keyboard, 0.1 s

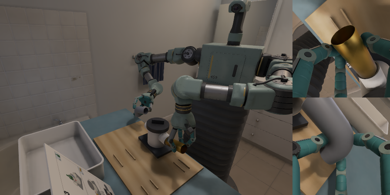R -38 422 775, -48 24 -84, -88 -9 47, 39, tips 0 -29 147, 24 13 146, -24 13 146. L 156 427 507, 7 99 -10, -85 1 -53, 24, tips 0 41 147, 4 -7 144, -9 -7 143. Base. Camera 525, 1 40 92, 100 -3 0

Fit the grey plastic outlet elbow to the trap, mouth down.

R> d2 f5 s4 i2 e3 j6 x15 L> a2 f1 w2 i1 j1 x14 index -2 -1 -1
